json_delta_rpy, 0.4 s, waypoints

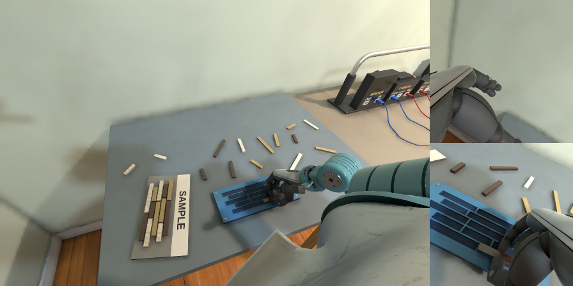R 233 -387 869, -2 36 -93, 89 -42 -18, 2, tips 18 34 107, 19 57 108, 6 45 63. L 460 95 1432, 22 -83 -50, -94 -32 11, 96, tips 15 12 123, 21 -106 124, 4 -106 125. Base. Head -41 44. Camera 116 -53 1408, 54 -47 -70, -65 -76 0

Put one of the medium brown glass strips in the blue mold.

{"right": {"position": {"x": 0.7, "y": 0.8, "z": -0.8}, "rotation": {"roll": 0.1, "pitch": 0.1, "yaw": 0.1}, "grip": 0.08, "thumb": {"thumb_x": -0.2, "thumb_y": -3.4, "thumb_z": 0.2}, "index": {"index_x": -1.1, "index_y": 4.4, "index_z": -0.4}, "middle": {"middle_x": 0.0, "middle_y": 0.1, "middle_z": 0.0}}, "left": {"position": {"x": 0.4, "y": 0.0, "z": 0.0}}, "base": {"forward": -0.2, "left": 0.0, "turn_left": 0.0}, "head": {"pan": 0.1, "tilt": 0.0}}
